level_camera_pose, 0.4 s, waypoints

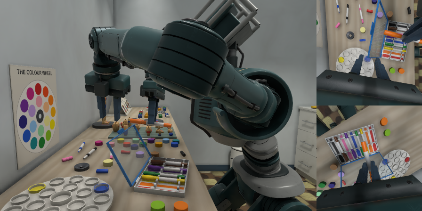R -19 135 659, -7 98 -20, -25 -21 -94, 11. L -138 105 590, -4 94 35, 96 13 -23, 34. Base. Camera 331, 0 13 99, 100 -1 0
R495534415493598480475479406011 L465526397496594535596513477034 B500500500

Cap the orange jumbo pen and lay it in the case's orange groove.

R504562402500600497478497402000 L466528386497597524599499517034
